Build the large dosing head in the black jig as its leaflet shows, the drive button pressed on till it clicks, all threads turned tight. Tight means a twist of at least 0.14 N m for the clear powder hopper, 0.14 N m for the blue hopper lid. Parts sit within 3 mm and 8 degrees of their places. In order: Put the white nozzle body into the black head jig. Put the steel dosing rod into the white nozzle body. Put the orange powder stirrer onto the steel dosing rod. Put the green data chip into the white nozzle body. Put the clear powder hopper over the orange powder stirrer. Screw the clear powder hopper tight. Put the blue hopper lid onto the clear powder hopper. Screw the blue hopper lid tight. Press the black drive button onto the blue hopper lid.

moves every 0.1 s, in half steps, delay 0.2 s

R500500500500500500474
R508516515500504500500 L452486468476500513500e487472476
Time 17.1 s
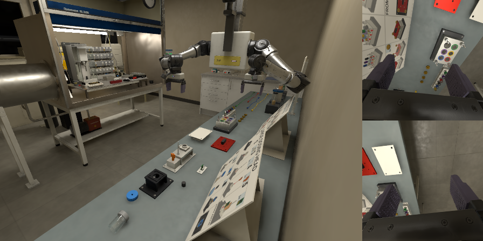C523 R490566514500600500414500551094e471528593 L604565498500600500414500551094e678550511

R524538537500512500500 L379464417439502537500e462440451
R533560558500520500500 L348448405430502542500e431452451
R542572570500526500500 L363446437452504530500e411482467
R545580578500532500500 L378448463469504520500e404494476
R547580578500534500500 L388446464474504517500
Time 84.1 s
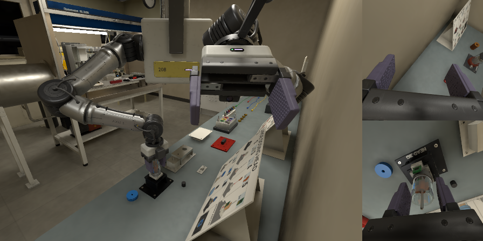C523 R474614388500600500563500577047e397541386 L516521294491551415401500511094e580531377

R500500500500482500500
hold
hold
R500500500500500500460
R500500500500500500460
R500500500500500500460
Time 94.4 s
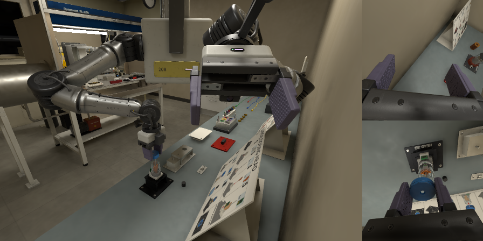C523 R474600388500600500553500585043e394536386 L516521294491551415401500511094e580531377

hold
R500502500
hold
hold
R498508500500498500500
R498516498
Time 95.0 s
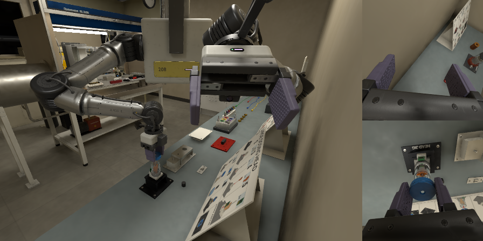C523 R474601388500600500552500586043e395536386 L516521294491551415401500511094e581531377

R500522500
R500524500
R500524500
R500520500
R502516500
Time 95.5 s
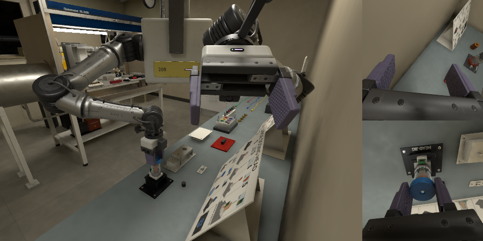C523 R474607388500600500551500586043e395539386 L516521294491551415401500511094e581531377

R500514500
hold
R500504500
hold
hold
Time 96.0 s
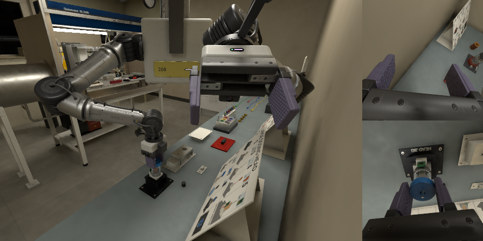C523 R474609388500600500551500586043e395540387 L516521294491551415401500511094e581531377

R500504500500546500500
R500504500500592500500
R500504500500612500500
R500504500500612500500
R500504500500612500500
R500504500500612500500
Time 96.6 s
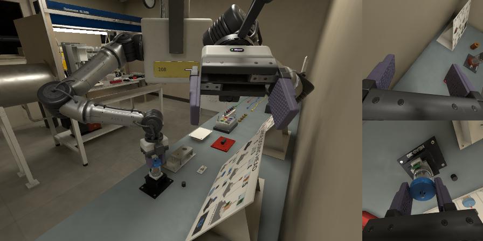C523 R474609388500600500592500539043e394548392 L516521294491551415401500511094e581531377

R500504500500614500500
R500504500500614500500
R500504500500612498500
R502504500500612498500
R502504500500612500500
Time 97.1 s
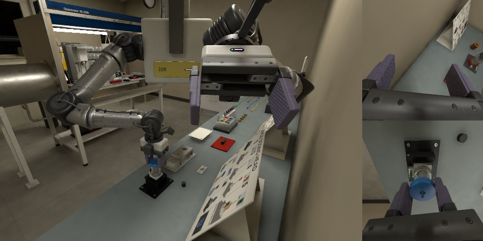C523 R474609388500600500580500440043e393559401 L516521294491551415401500511094e581531377

R502504500500614500500
R500504500500614500500
R500504500500614498500
R502504500500612498500
R502504500500612500500
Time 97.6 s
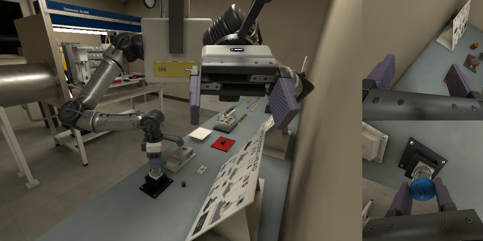C523 R474610388500600500489500401043e395570411 L516521294491551415401500511094e581531377

R502504500500612500500
R502504500500608498500
R500504500500582498500
R502504500500552498500
R502504500500526500500
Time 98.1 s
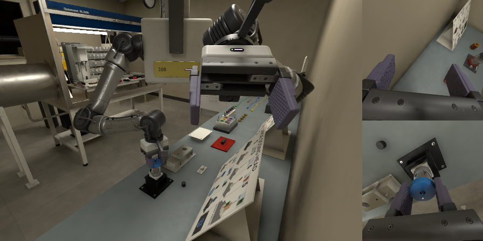C523 R474610388500600499411500455042e401580422 L516521294491551415401500511094e581531377

hold
hold
R502504500500502498511
hold
hold
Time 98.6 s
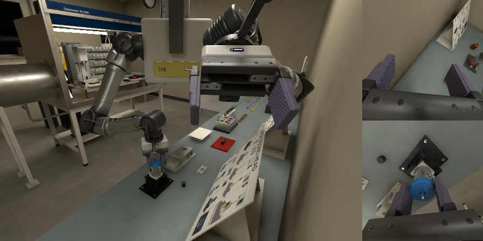C523 R474610388500600499405499470043e402581423 L516521294491551415401500511094e581531377

hold
R500502500
hold
R498498500500492500500
R500498500500456500500
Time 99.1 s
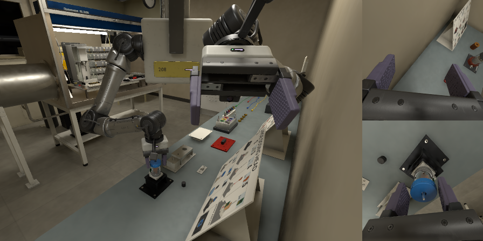C523 R474610388500600499404500471054e402581424 L516521294491551415401500511094e581531377

R500496500502420500500
R498496500502402500500
R500500500500398500500
R500500500500398500500
R500500500500398500500
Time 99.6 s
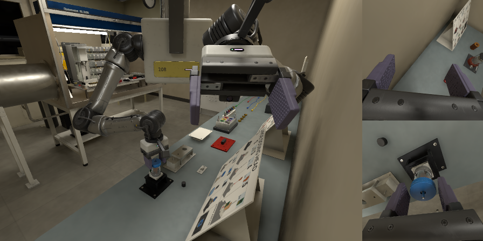C523 R474610388500600500438500422054e397574415 L516521294491551415401500511094e580531377

R500500500500398500500
R500500500500398500500
R500500500500398500500
R500500500500402500500
R500498500500426500500
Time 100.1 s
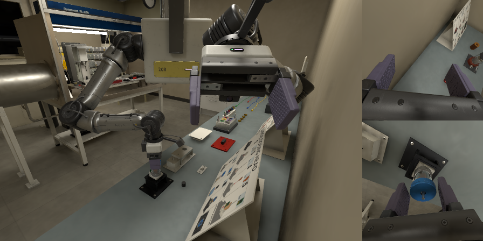C523 R474610388500600500528500404054e394564405 L516521294491551415401500511094e581531377

R500498500500454500500
R500500500500478500500
hold
hold
hold
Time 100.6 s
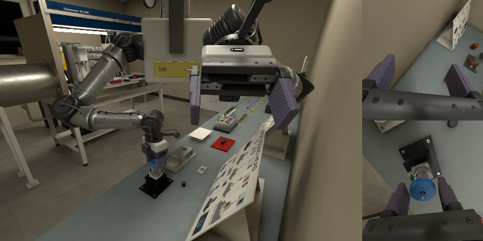C523 R474610388500600500570500429054e393560401 L516521294491551415401500511094e581531377

R500500500500500500460
R500500500500500500460
R500500500500500500460
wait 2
R500500500500500500460
R500500500500500500490
R500500500500500500490
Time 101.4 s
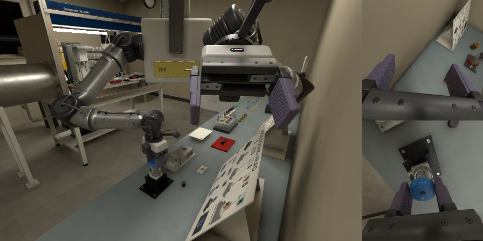C523 R474610388500600500570500429043e393560401 L516521294491551415401500511094e581531377

R500500500500524500490
R500502500500564500500
R500502500500592500500
R500502500500600500500
R500502500500602500500
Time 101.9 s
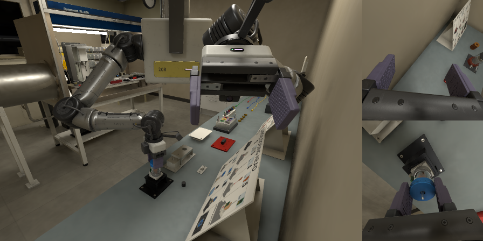C523 R474610388500600500536500407042e394564405 L516521294491551415401500511094e581531377

R500502500500602500500
R500502500500602500500
R500502500500602500500
R500502500500602500500
R500502500500602500500
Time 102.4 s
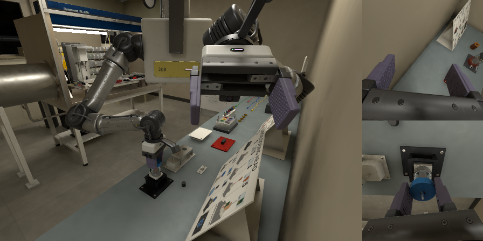C523 R474610388500600500445500416042e398574415 L516521294491551415401500511094e581531377

R500502500500586500500
R500502500500562500500
R500502500500536500500
hold
hold
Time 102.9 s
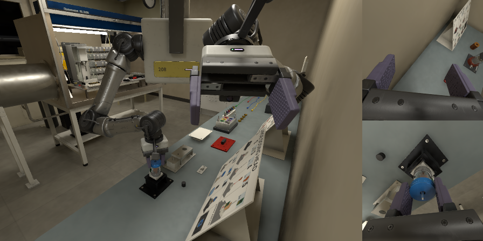C523 R474610388500600500405500469042e403581424 L516521294491551415401500511094e581531377

hold
R500502502500500500512
hold
hold
R500502500
hold
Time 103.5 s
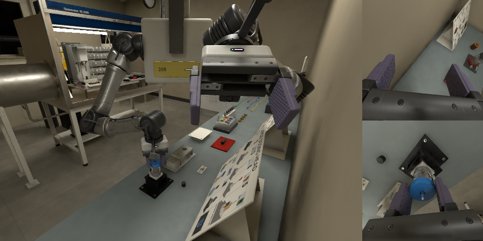C523 R474610388500600500404500471054e403582424 L516521294491551415401500511094e581531377

hold
R502498500500474498500
R502498500500430498500
R498498498498400500500
R498498498498392500500
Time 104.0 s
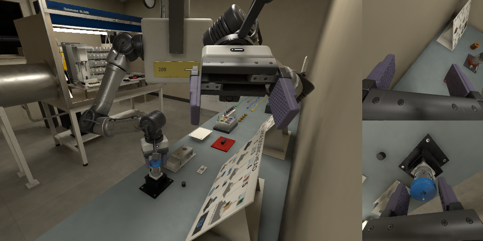C523 R474610388501600500414501449054e401579421 L516521294491551415401500511094e581531377

R500500500500390500500
R500500502500388500500
R500500500500390500500
R500500500500390500500
R500500500500390500500
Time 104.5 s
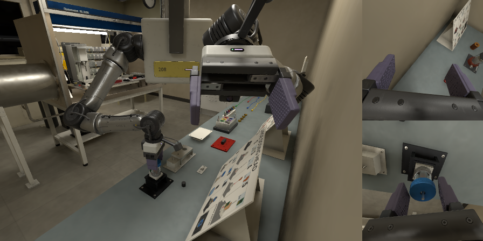C523 R474610388500600500499500400054e395568409 L516521294491551415401500511094e581531377

R500500500500390500500
R500498500500390500500
R500498500500390500500
R500500500500390500500
R500500500500390500500
